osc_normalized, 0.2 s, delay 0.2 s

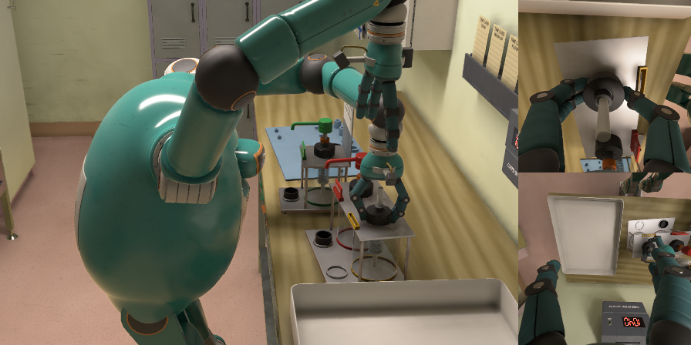R 342 -352 449, 0 0 -100, 0 100 0, 126, tips 0 -75 146, 12 74 147, -12 74 147. L 425 -147 159, 0 -2 -100, -99 11 0, 45, tips 0 31 145, 12 -30 146, -12 -32 146. Base. Camera 1 -1374 868, 12 89 -43, 99 -13 0

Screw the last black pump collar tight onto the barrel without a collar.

[0.000, 0.000, 0.000, 0.000, 0.000, 0.000, -1.00, 0.000, 0.000, 0.000, 0.000, 0.000, 0.000, 0.000, 0.000, 0.000, 0.000, 0.000, 0.000, -0.001, -0.001, -0.142, 0.52, 0.000, 0.000, 0.000, 0.000, 0.000, 0.000, 0.000, 0.000, 0.000, 0.000, 0.000, 0.000]
